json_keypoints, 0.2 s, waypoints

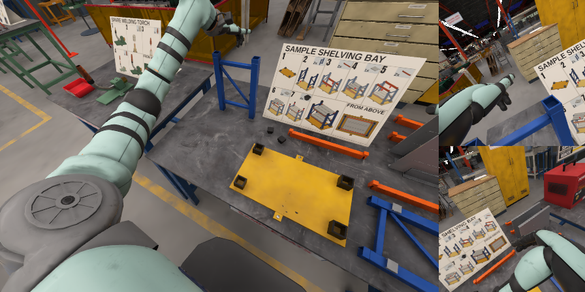R 450 -127 1123, 49 66 -57, 59 -73 -34, 81, tips 13 -10 103, 18 89 104, 3 90 105. L 698 321 1037, 14 -31 -94, -99 -12 -11, 0, tips 54 -80 67, 20 -68 88, 4 -70 93. Base. Head 32 43. Camera 166 44 1294, 47 38 -80, 51 -85 -11
{"right": {"points": [391.4, -206.0, 1191.8, 420.0, -89.9, 1140.4, 479.7, -163.3, 1106.3], "thumb": [12.6, -10.3, 103.3], "index": [17.8, 89.0, 104.3], "middle": [3.4, 89.6, 105.3]}, "left": {"points": [680.6, 358.2, 1149.9, 688.0, 319.8, 1036.0, 707.7, 322.3, 1038.2], "thumb": [54.5, -80.5, 67.0], "index": [19.7, -67.5, 88.0], "middle": [4.3, -70.4, 93.2]}, "base": [0.0, 0.0, 0.000], "head": [0.552, 0.757]}

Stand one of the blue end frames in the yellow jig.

{"right": {"points": [391.5, -206.1, 1191.8, 420.1, -90.1, 1140.3, 479.8, -163.5, 1106.3]}, "left": {"points": [680.5, 369.5, 1140.8, 688.5, 326.3, 1028.7, 708.0, 330.9, 1030.1], "thumb": [55.1, -79.8, 66.8], "index": [19.8, -67.5, 87.9], "middle": [4.3, -70.2, 93.2]}, "base": [0.0, -0.1, 0.000]}
